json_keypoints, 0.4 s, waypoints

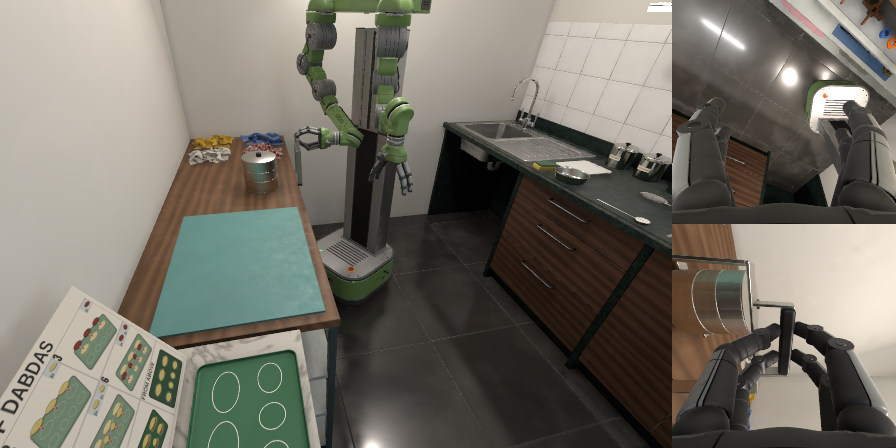R 332 -77 235, 80 -59 2, 0 4 100, 10, tips 19 -10 146, 18 17 150, -18 14 149, -18 -14 148. L 339 444 199, 0 1 -100, 0 -100 -1, 126, tips 18 74 147, 18 -74 147, -18 -74 147, -18 74 147. Base. Camera 1251 1049 708, -61 -58 -54, -70 71 3
{"right": {"points": [235.9, -5.5, 233.0, 332.3, -77.4, 220.0, 332.4, -76.3, 250.4], "thumb": [18.6, -9.5, 146.0], "index": [18.4, 16.9, 150.2], "middle": [-18.4, 13.9, 149.4], "ring": [-18.4, -13.6, 147.8]}, "left": {"points": [338.7, 442.8, 319.3, 338.9, 370.9, 198.6, 339.1, 517.0, 200.0], "thumb": [18.4, 74.0, 146.6], "index": [18.4, -74.1, 146.5], "middle": [-18.4, -74.1, 146.5], "ring": [-18.4, 74.1, 146.5]}, "base": [0.0, 0.0, 0.000]}

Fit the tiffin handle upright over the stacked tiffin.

{"right": {"points": [241.5, 7.4, 232.0, 337.8, -64.5, 224.5, 337.9, -63.6, 244.5], "thumb": [18.0, 7.1, 137.8], "index": [18.4, 2.8, 145.7], "middle": [-18.4, 0.4, 144.2], "ring": [-18.4, -6.7, 145.9]}, "left": {"points": [344.7, 456.5, 311.9, 344.3, 383.1, 192.2, 344.4, 529.2, 191.7]}, "base": [-1.6, -3.8, -0.003]}
